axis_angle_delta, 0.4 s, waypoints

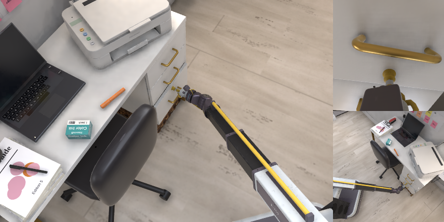R 281 -946 370, 71 -70 -7, 62 66 -43, 0. Camera 456 22 1852, -7 -49 -87, -97 24 -6

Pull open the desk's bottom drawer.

position: -10.7 10.7 0.0; rotation: -0.17 0.81 0.56 0.3
